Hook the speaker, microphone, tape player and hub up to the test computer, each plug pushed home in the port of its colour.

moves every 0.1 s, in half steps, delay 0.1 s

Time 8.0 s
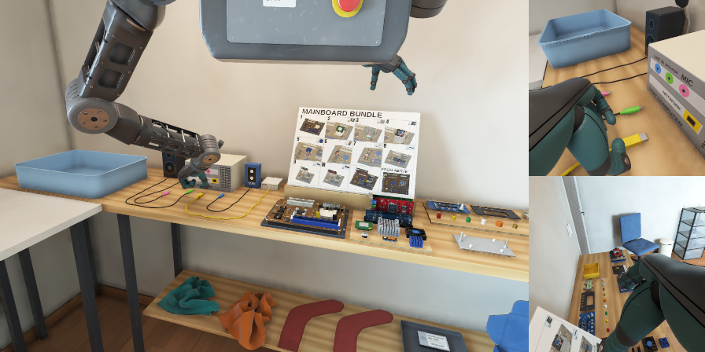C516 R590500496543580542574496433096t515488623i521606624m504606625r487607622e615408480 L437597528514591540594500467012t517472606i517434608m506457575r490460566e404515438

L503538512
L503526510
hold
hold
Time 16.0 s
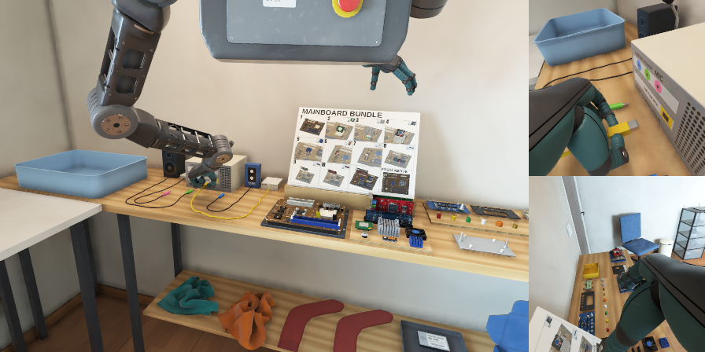C516 R590500496542580542574496433096t515488623i521606624m504606625r487607622e615408480 L443595533512591539596500471003t518466606i518442608m506456563r490457556e409517442

hold
L505502514497502500500
L508506526495502504500
L512506538495502504500
L513504537496500502500
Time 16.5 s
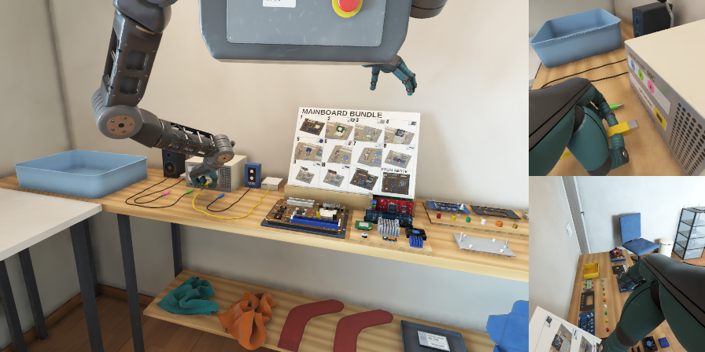C516 R590500496542580542574496433096t515488623i521606624m504606625r487607622e615408480 L445596537510593536595501470003t518466606i518442608m506456563r490457556e412517446

L507502525497500500500
hold
hold
hold
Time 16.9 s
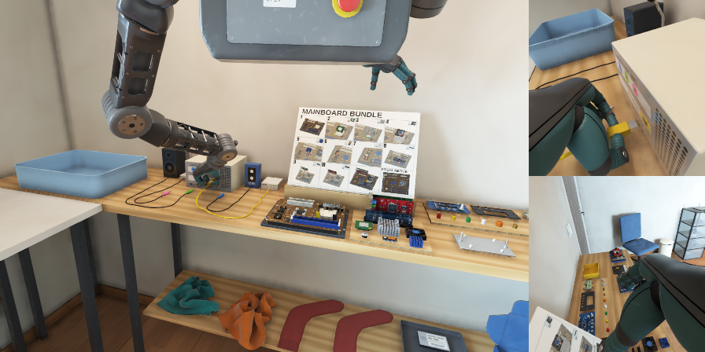C516 R590500496542580542574496433096t515488623i521606624m504606625r487607622e615408480 L445596540510593535595501470003t518466606i518442608m506456563r490457556e415518448

hold
hold
hold
hold
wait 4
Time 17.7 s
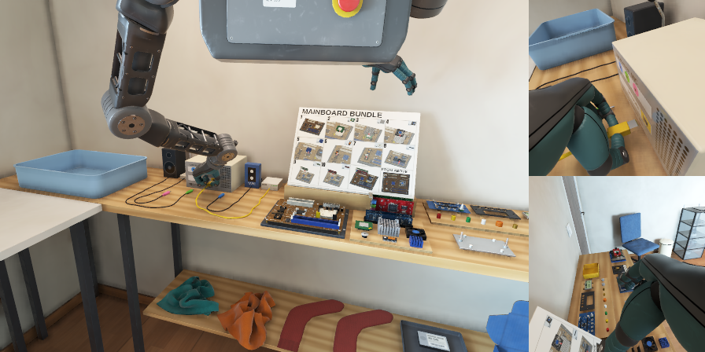C516 R590500496542580542574496433096t515488623i521606624m504606625r487607622e615408480 L445596540510593535595501470003t518466606i518442608m506456563r490457556e415518448

hold
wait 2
L500498503499500502500t502492497i502510494m500499500r500499499
L504498505498500503500
L506498509
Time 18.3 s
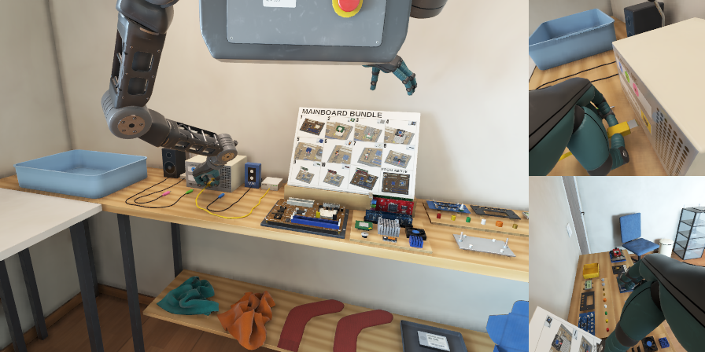C516 R590500496542580542574496433096t515488623i521606624m504606625r487607622e615408480 L445596540510593535595501470003t519467606i519442608m506455563r490457556e415518449

L505500511
L503500512
L502500514
L505500514
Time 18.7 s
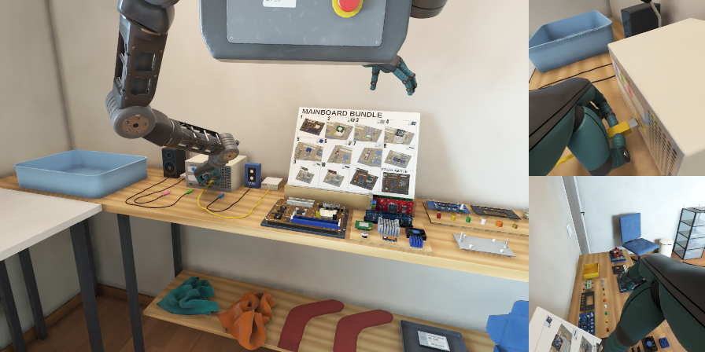C516 R590500496542580542574496433096t515488623i521606624m504606625r487607622e615408480 L446596543509593534595502470004t519467607i519442608m506455563r490456555e417518450

L502500511
hold
L503496510
hold
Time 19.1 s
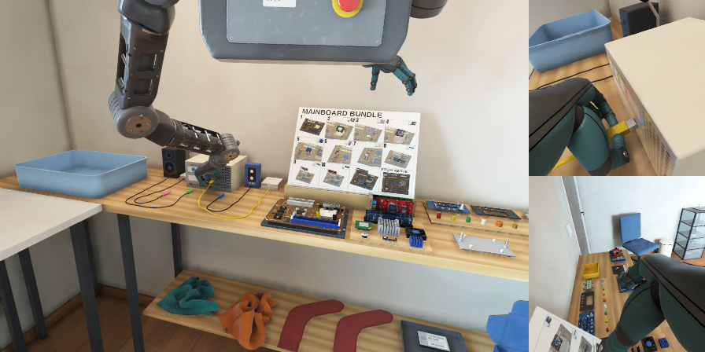C516 R590500496542580542574496433096t515488623i521606624m504606625r487607622e615408480 L446596543509594534595502470004t518467607i519442608m506455563r490456555e418518451

hold
hold
L498496499497506500500
L493496485492512501500
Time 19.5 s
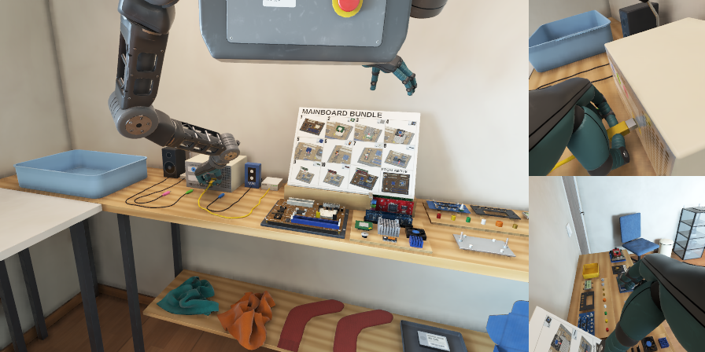C516 R590500496542580542574496433096t515488623i521606624m504606625r487607622e615408480 L447596543509594534595502469004t519467607i519442608m506455563r490456555e417518451

L488494466489514502500
L484496451492512501500e454488474
L485496452494508501500
L489496465
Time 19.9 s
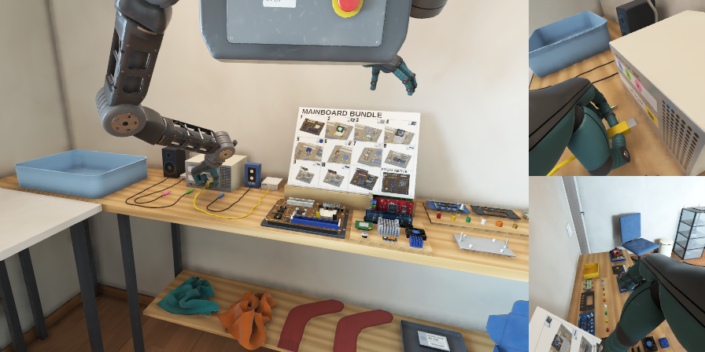C516 R590500496542580542574496433096t515488623i521606624m504606625r487607622e615408480 L444595535511596527592501462004t519467607i519443608m506455563r490456555e409516446

L496496482
hold
hold
hold
hold
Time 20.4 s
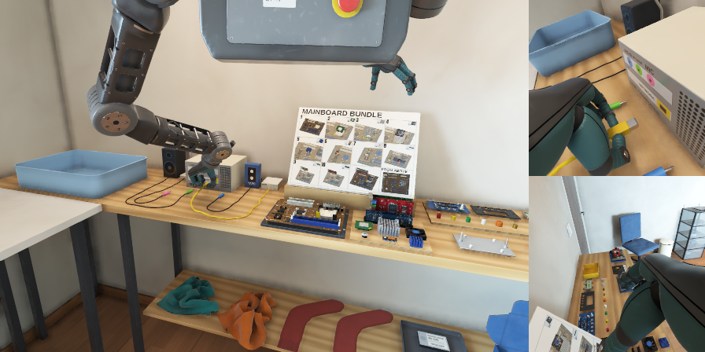C516 R590500496542580542574496433096t515488623i521606624m504606625r487607622e615408480 L443595533511596527592500461004t519467607i519443608m506455563r490456555e408515445

Lt500491495
L501500508
L505502521499498502500
L509502531498496503500
L512502538
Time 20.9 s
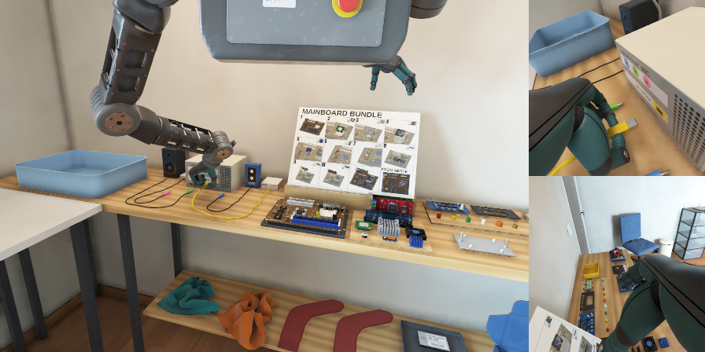C516 R590500496542580542574496433096t515488623i521606624m504606625r487607622e615408480 L444595536510596526593501462004t519467607i519442608m506455563r490456555e411516447

L509502531
hold
hold
L501500498
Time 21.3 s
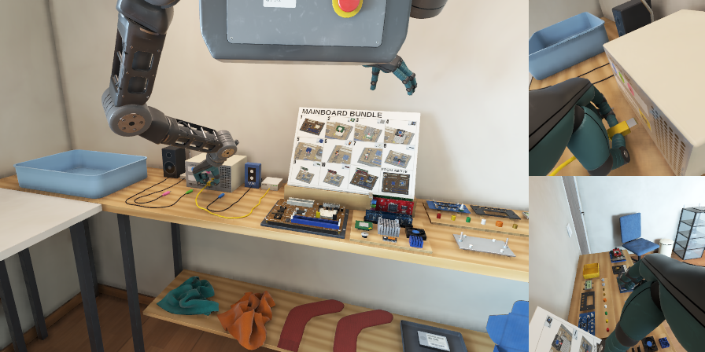C516 R590500496542580542574496433096t515488623i521606624m504606625r487607622e615408480 L445595540509596526593501463004t519467607i519442608m506455563r490456555e414517450

hold
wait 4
L500500503499498504500
L502500507499496509500
L505500511
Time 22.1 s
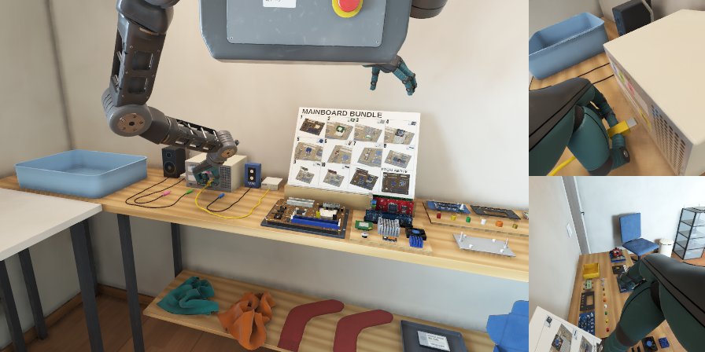C516 R590500496542580542574496433096t515488623i521606624m504606625r487607622e615408480 L445595540507596526593503464004t519467607i519442608m506455563r490456555e416517451

L503500512499500504500
L503500512
L505498514
L503500512
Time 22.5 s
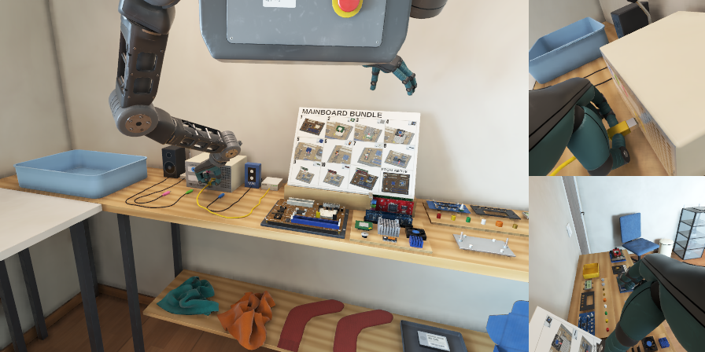C516 R590500496542580542574496433096t515488623i521606624m504606625r487607622e615408480 L446595542504597525593505464004t519467607i519442608m506455563r490456555e418517453

L501500508
hold
L502498504
hold
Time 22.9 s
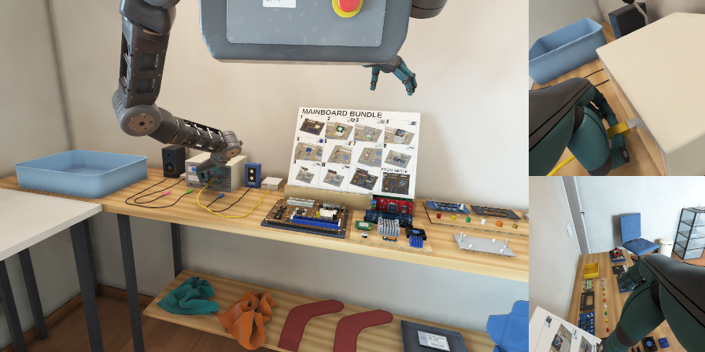C516 R590500496542580542574496433096t515488623i521606624m504606625r487607622e615408480 L446595544504597525593505464004t518467607i519442608m506455563r490456555e419517454

hold
L503498512t501485492i502514492m500501501r500501501
L507496520t502478486i504520486
L510492527t503478486e513494522
L513490529t504477486i503522484m500500499
